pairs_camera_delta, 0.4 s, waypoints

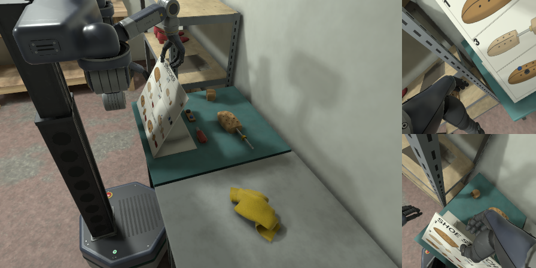R -150 -327 1121, -51 75 43, 75 14 65, 32, tips 15 23 124, 21 70 125, 4 70 125, -12 69 122, -27 71 109. L -337 -269 1349, -4 76 65, -94 20 -29, 96, tips 15 12 123, 21 -106 124, 4 -106 125, -13 -107 122, -28 -104 102. Base. Camera 1556, 4 -76 -65

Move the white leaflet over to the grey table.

R: position x=-13 y=+22 z=+12 grip=-10 thumb thumb_x=+0 thumb_y=+6 thumb_z=+0 index index_x=+0 index_y=-6 index_z=+0 middle middle_x=+0 middle_y=-6 middle_z=+0 ring ring_x=+0 ring_y=-8 ring_z=+0 little little_x=+0 little_y=-8 little_z=+0 | L: position x=+0 y=+0 z=+0 | base forward=+0 left=+0 turn_left=+0.0
